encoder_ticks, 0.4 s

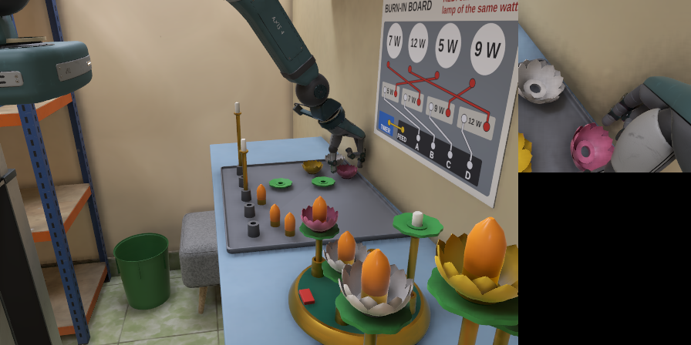R joints -14 77 68 -2 0, 723 176 837, 0 0 -100, 97 23 0, 41, tips 15 8 124, 15 86 126, 6 44 74. Torso joints 790. Base. Camera 371 -736 1193, 13 92 -36, 99 -15 -3
1893,2920,2827,2024,2050,41,15,8,124,15,86,126,6,44,74,790,0,0,2048

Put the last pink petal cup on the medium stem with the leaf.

1894,2932,2819,2020,2049,40,15,11,124,15,84,126,6,44,74,790,0,0,2048
